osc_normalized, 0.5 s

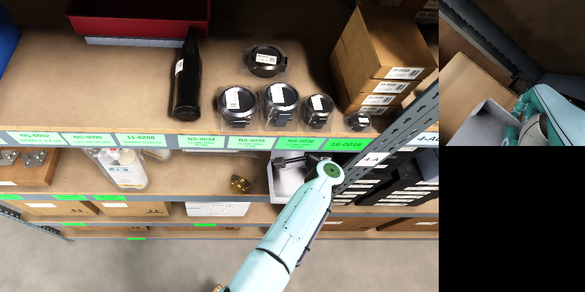R 536 -714 1086, 46 -52 -72, 53 -49 69, 0, tips 17 32 107, 20 46 105, 7 45 63, -10 43 56, -22 42 51. Camera 400 -189 1766, 30 -37 -88, -71 -70 5

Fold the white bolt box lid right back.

[0.065, -0.079, -0.042, -0.161, -0.143, 0.015, 1.00, 0.000, 0.000, 0.000, 0.000, 0.000, 0.000, 0.000, 0.000, 0.000, 0.000, 0.000, 0.000, 0.000, 0.000, 0.000]
